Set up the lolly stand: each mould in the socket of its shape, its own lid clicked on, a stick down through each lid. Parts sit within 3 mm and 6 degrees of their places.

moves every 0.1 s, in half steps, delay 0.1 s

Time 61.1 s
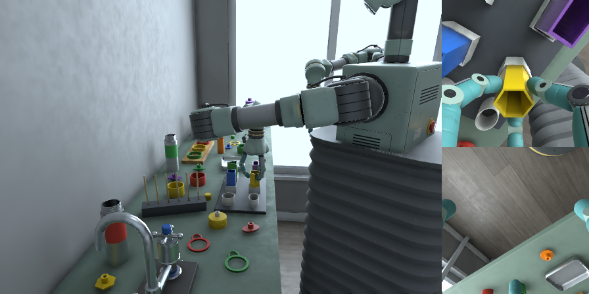C518 R596585577500600500403500475133t500425647i565537647m435537647e664515591 L530617518499600500561500580032t500523646i522487646m479488646e489553460

Rt500506500i491495500m509495500 L501478496t500503500i504498500m497498500
Rt500505500i491495500m509495500 L498452494t500506500i505497500m495497500
Rt500505500i490494500m510494500 L486428485500496500500i503498500
Rt500507500i490494500m510494500 L469416469500490500500t500504500e480452466
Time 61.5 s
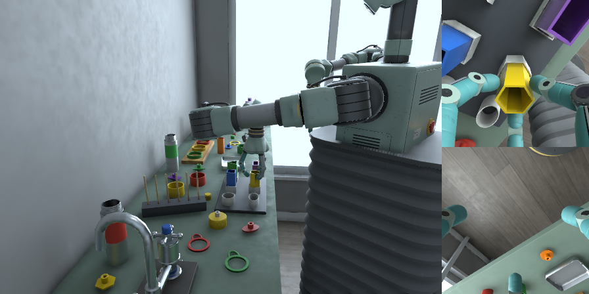C518 R596586577500600500403500475110t500435647i554531647m446531647e664515591 L530614517500600500561500580040t500527646i525485646m476486646e489551460

Rt500508500i490494500m510494500 L449416450500484500500e475452441
Rt500508500i490494500m510494500 L437420437500482500500t500501500e474456422
Rt500508500i490494500m510494500 L426426429500480500500
Rt500508500i490494500m510494500 L423432426500478500500
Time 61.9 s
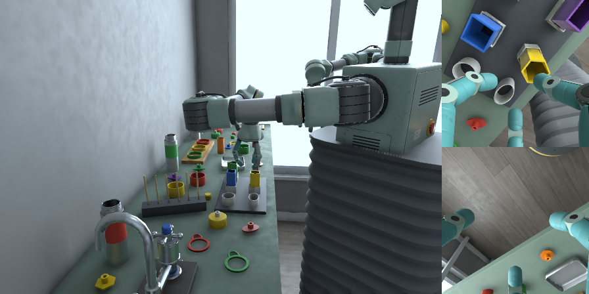C518 R596586577500600500403500475086t500444647i542524647m458524647e664515591 L522601511499600500555500584046t500531646i527484646m473484646e485543452

Rt500509500i495498500m505498500 L425438425500478500500
Rt500511500i496498500m504498500 L431442430498480501500
Rt500512500 L443452443498484501500
Rt500506499i489493497m511493497 L457462458500488500500
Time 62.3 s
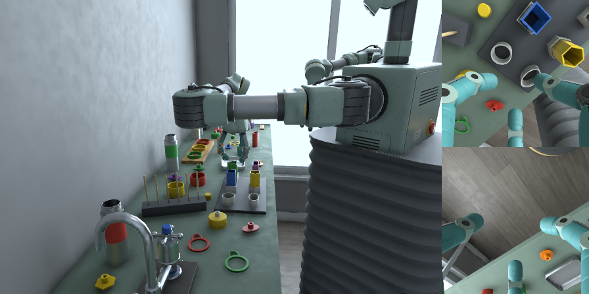C518 R596585577500600500403500475067t500455647i534520647m466520647e664515591 L509590499499600500544500590046t500531646i527484646m473484646e482536434

Rt500502500i499499500m501499500 L477478475
Rt500502500 L488488487
hold
hold
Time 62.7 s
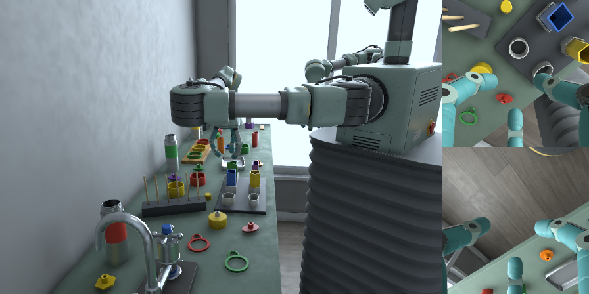C518 R596585577500600500403500475056t500461647i530517646m470517646e664515591 L503586494500600500539500592046t500531646i527484646m473484646e482533427

hold
L504498499
hold
B500499503
B501497510
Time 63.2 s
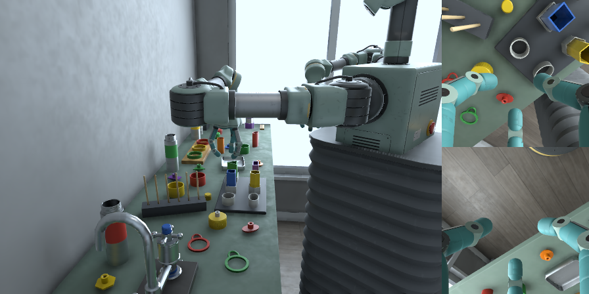C518 R596585577500600500403500475057t500463647i532518647m468518647e664515591 L503586494500600500539500592046t500531646i527484646m473484646e482533427

B502494520
B503491531
B504487542
B504484552
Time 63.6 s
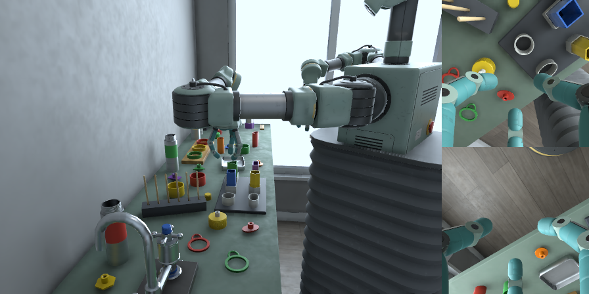C518 R590585577500600500405500470057t500463647i532518647m468518647e658515595 L503586489500600500534500594046t500531646i527484646m473484646e485533422

B505482560
B506480567
B507478572
B508477577
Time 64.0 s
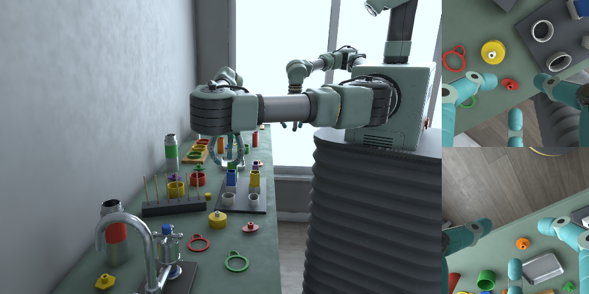C518 R574585577500600500411500454057t500463647i532518647m468518647e637515607 L503586475499600500517500599046t500531646i527484646m473484646e497533406

B508477580
B508476581
B508476580
B508476579
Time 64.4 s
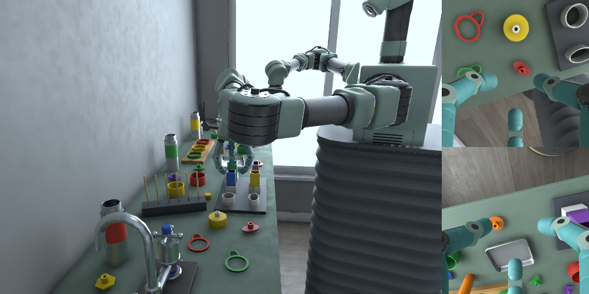C518 R552586573500600500424500435057t500463647i532518647m468518647e607515616 L507586457500600500494500600046t500531646i527484646m473484646e517533388

B507478576
B507479571
B506481564
B505483556
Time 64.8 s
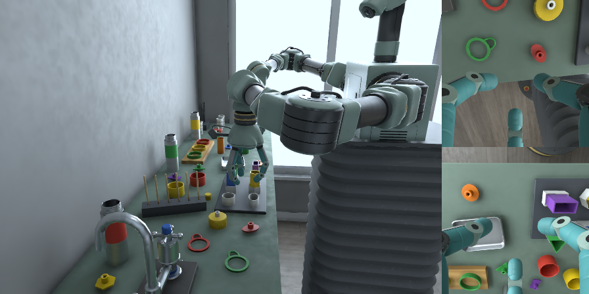C518 R533585564500600500441500419057t500463647i532518647m468518647e577515618 L515586441500600500472500596046t500531646i527484646m473484646e541533376

B504486548
B504488539
B503491528
B501495517
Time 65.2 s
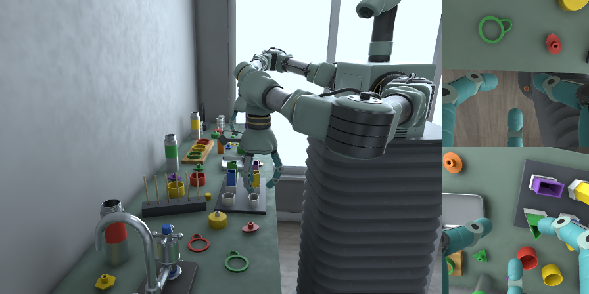C518 R522585556500600500454500411057t500463647i532518647m468518647e557515616 L522586431500600500458500591046t500531646i527484646m473484646e557533371

hold
hold
hold
hold
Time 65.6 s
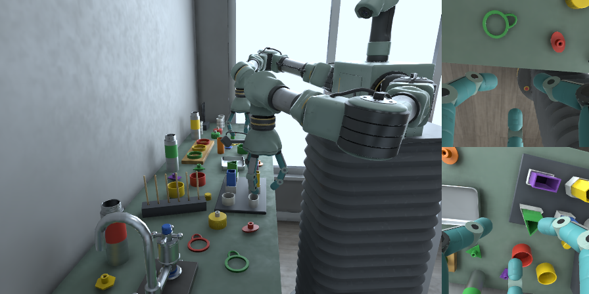C518 R520585554500600500456500410057t500463647i532518647m468518647e553515615 L524586430500600500455500589046t500531646i527484646m473484646e560533370

hold
hold
hold
hold
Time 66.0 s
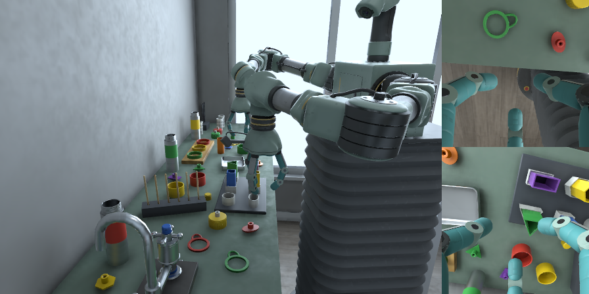C518 R520585554500600500456500410057t500463647i532518647m468518647e553515615 L523586429500600500455500589046t500531646i527484646m473484646e560533370

R503498503500498500500
R509502524500492500500
R514506550500482500500
R522512587500472500500
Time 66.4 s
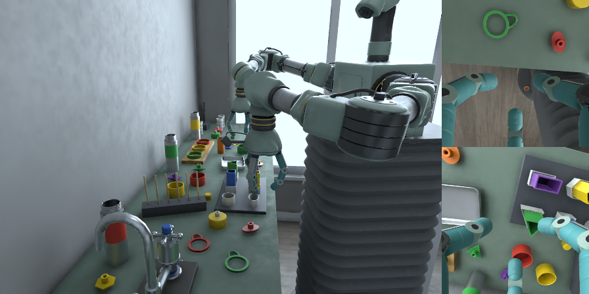C518 R520586556500600500459500409057t500463647i532518647m468518647e554515616 L523586429500600500455500589046t500531646i527484646m473484646e560533370

R527514613500462500500
R534518630500456500500
R536520635500452500500
R536520637500452500500
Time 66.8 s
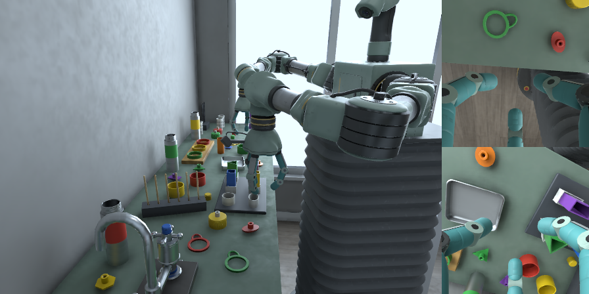C518 R524589574500600500479500402057t500463647i532518647m468518647e567519627 L524586430500600500455500589046t500531646i527484646m473484646e560533370

R534520638500452500500
R534520636500452500500
R534520636502450501500
R534520638502450501500
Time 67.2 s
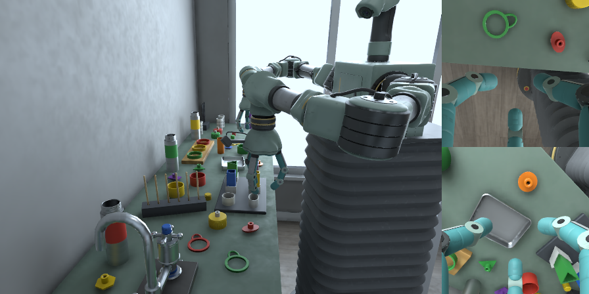C518 R530593598500600499507499400057t500463647i532518647m468518647e587526636 L524586430500600500455500589046t500531646i527484646m473484646e560533370

R536518637502450499500
R536518637502452499500
R534518636502452499500
R534520636502450499500
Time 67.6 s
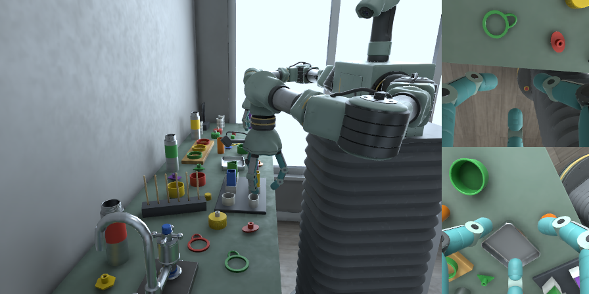C518 R536596622500600499535499406057t500463647i532518647m468518647e603534640 L524586430500600500455500589046t500531646i527484646m473484646e560533370

R534520636502450499500
R536520635501450502500
R536520635501452502500
R535522633502452501500
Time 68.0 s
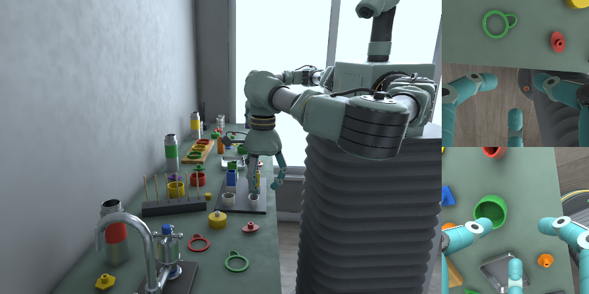C518 R541600645500600499560499420057t500463647i532518647m468518647e611538641 L523586430500600500455500589046t500531646i527484646m473484646e560533370

R531524626502454499500e495502497
R526526601502460499500
R519524574502470501500
R511516540502482501500
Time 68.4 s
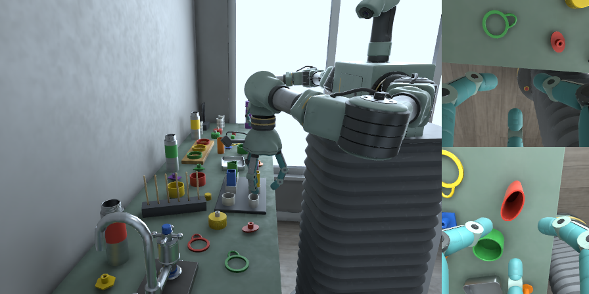C518 R546605665500600499578499437057t500463647i532518647m468518647e612539641 L524586430500600500455500589046t500531646i527484646m473484646e560533370

R507506517
hold
hold
hold
hold
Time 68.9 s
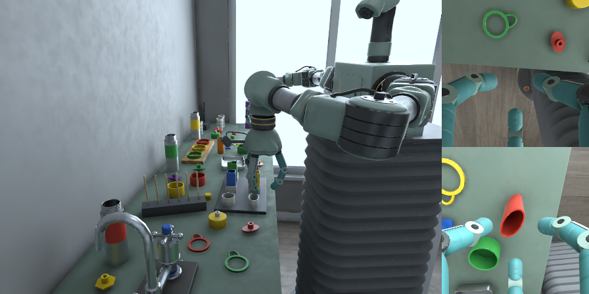C518 R547607669500600499581500442057t500463647i532518647m468518647e611539641 L524586430500600500455500589046t500531646i527484646m473484646e560533370

R502516499500502500500i499500500m501500500
R501534498502506499500t500504499i495497498m505497498
R501550498t500502500i498499500m502499500
R501554498t500503499i496497499m504497499
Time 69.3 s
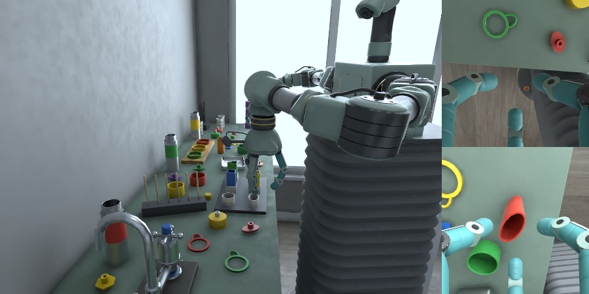C518 R547611669500600500580500440053t500465646i529517646m471517646e611539641 L524586430500600500455500589046t500531646i527484646m473484646e560533370

R504548499t500502501i499499501m501499501
R504538499t500504500i496498500m504498500
hold
R501508498t500505500i496498500m504498500
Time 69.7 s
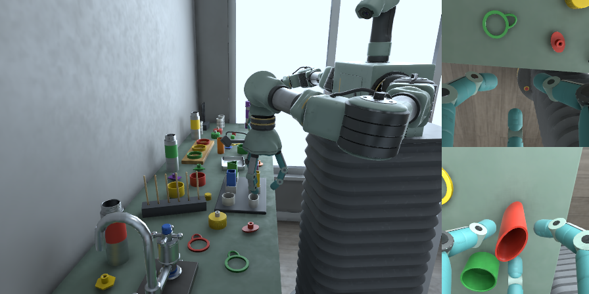C518 R547619669500600500580500440046t500468647i527515646m473515646e608539641 L523586430500600500455500589046t500531646i527484646m473484646e560533370

Rt500505500i496498500m504498500
Ri496498500m504498500
Rt500505500i496498500m504498500
Rt500505500i496498500m504498500
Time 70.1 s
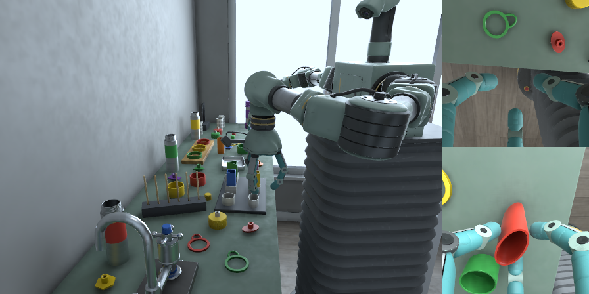C518 R547620669500600500580500440036t500473646i522513646m478513646e608539641 L524586430500600500455500589046t500531646i527484646m473484646e560533370

Ri496498500m504498500
Rt500501500i500499500m500499500
R503482497t500503498i496497498m504497498
R503458497t500507497i492494496m508494496
R501426498500496500500t500508497i491494496m509494496
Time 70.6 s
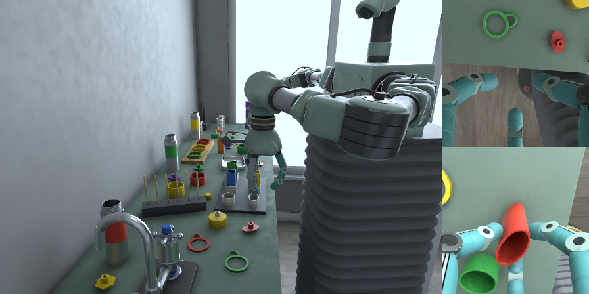C518 R547620669500600500580500440032t500476647i521512647m479512647e608539641 L523586430500600500455500589046t500531646i527484646m473484646e560533370

R501394496500494500500t500508497
R501376481500492500500
R500368463500492500500
R496380435500490500500
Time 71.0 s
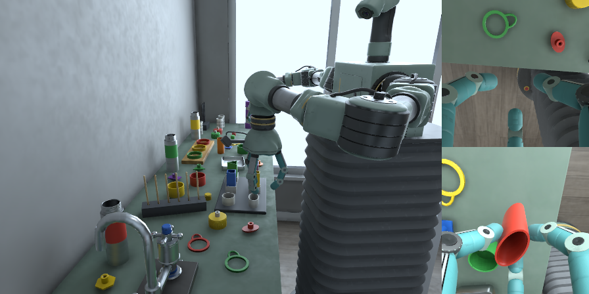C518 R547605669500600500581500442030t500476646i519511646m481511646e612539641 L524586430500600500455500589046t500531646i527484646m473484646e560533370

R493404407500490500500
R490434382499490498500
R488462368499490498500
R488480362499490498500
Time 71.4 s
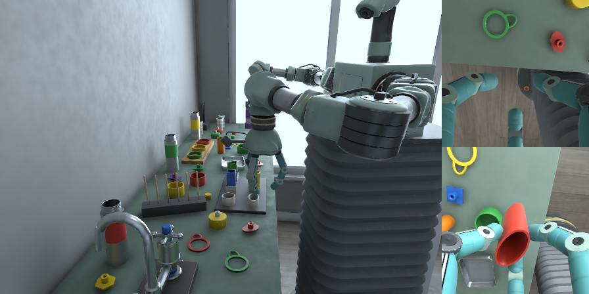C518 R545588655499600500585501447030t500476646i519511646m481511646e614538641 L524586430500600500455500589046t500531646i527484646m473484646e560533370

R487492358498490499500
R487496356498490501500
R487496356498490501500
R489496356500490500500
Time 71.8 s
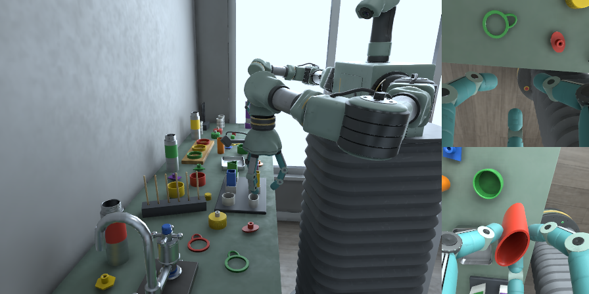C518 R542586632500600501588500452030t500476646i519511646m481511646e612537641 L523586430500600500455500589046t500531646i527484646m473484646e560533370

R487496358500490500500
R489496358498492499500
R487496358498492501500e412470483
R487496358498490501500e400462476
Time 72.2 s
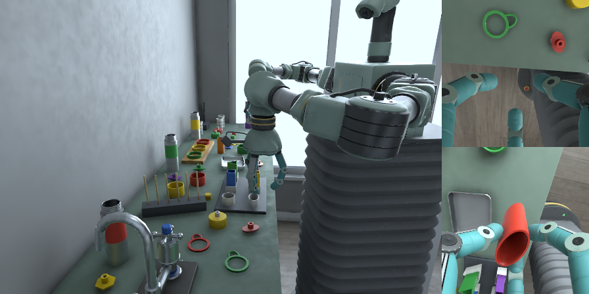C518 R540586608500600501590500457030t500476646i519511646m481511646e601533640 L524586430500600500455500589046t500531646i527484646m473484646e560533370

R487496358498490501500i493494497m507494497e389464469
R487496358498490499500e380466459
R489496358498492499500e373472446
R489496358500490500500e368476435
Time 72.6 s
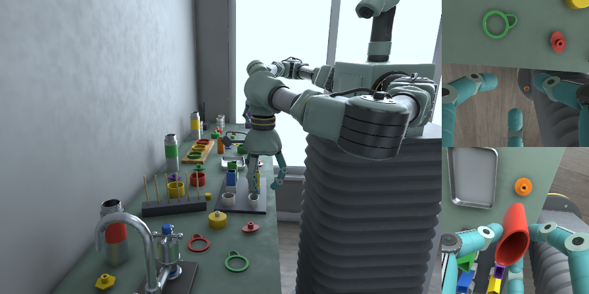C518 R537585584500600501592500462030t500476646i519511646m481511646e584527636 L523586430500600500455500589046t500531646i527484646m473484646e560533370

R487496358500490500500e366480423
R487496358498490501500e369484410
R487496358498492501500e375486402
R487496358498492501500
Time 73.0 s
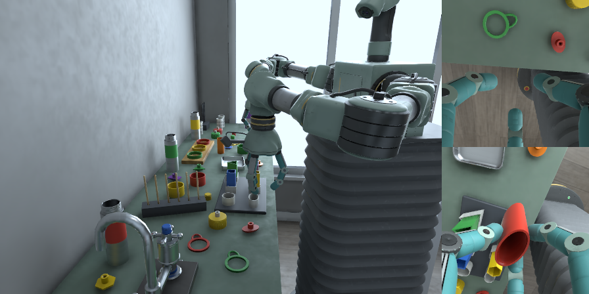C518 R534585560501600501595500467030t500476646i519511646m481511646e561523624 L523586430500600500455500589046t500531646i527484646m473484646e560533370

R487496358498490501500
R487496358498490501500i494493497m506493497
R488496360498490501500
R488498360500490500500
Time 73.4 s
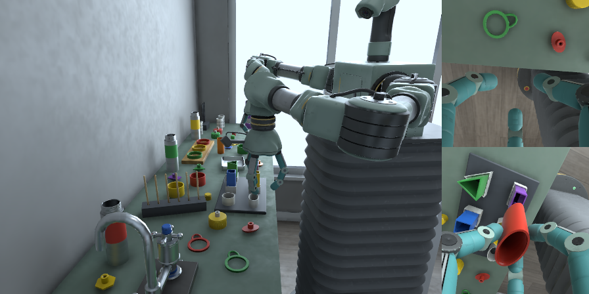C518 R531585536501600501596500473030t500476646i519511646m481511646e542522604 L523586429500600500455500589046t500531646i527484646m473484646e560533370

R488500360500490500500
R488514362498490501500
R489534370498490501500
R492560388498490501500
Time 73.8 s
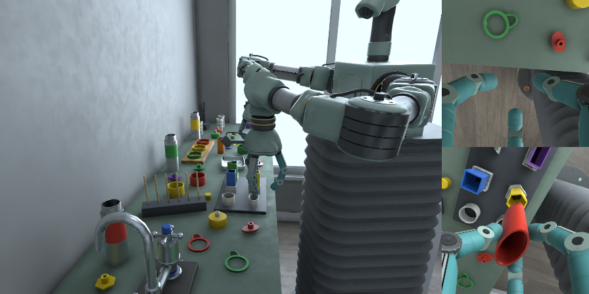C518 R529586512501600501598499478030t500476646i519511646m481511646e529522581 L523586429500600500455500589046t500531646i527484646m473484646e560533370

R493586415498492501500
R497596445498492501500
R498586471498494501500
R501560489
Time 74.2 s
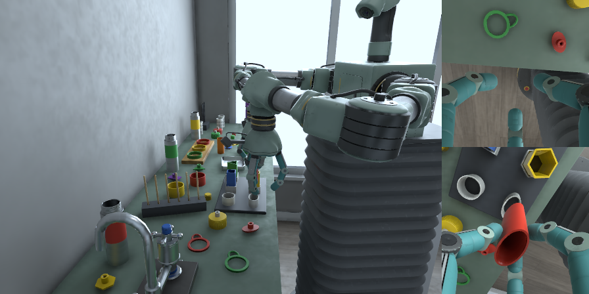C518 R527599495501600501599499483030t500476646i519511646m481511646e524531564 L523586429500600500455500589046t500531646i527484646m473484646e560533370

R501532498
hold
R502500501
hold
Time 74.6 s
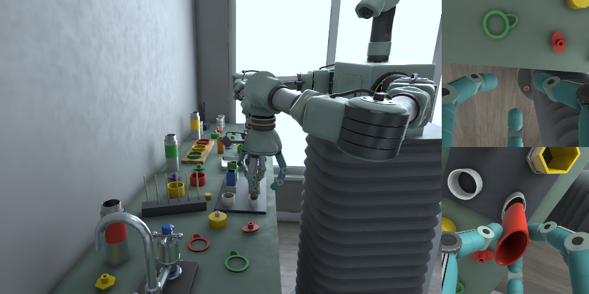C518 R527607493501600500599499485030t500476646i519511646m481511646e523537562 L524586429500600500455500589046t500531646i527484646m473484646e560533370

R503496503500498500500
hold
hold
R504502505501498502500
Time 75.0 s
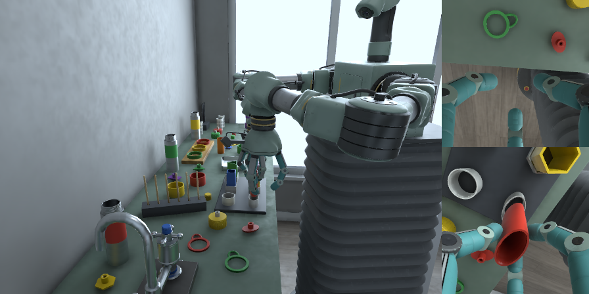C518 R527607493501600500599499486030t500476646i519511646m481511646e523537562 L523586429500600500455500589046t500531646i527484646m473484646e560533370

R504508507501498504500
R504510505
R504512505
R503516503
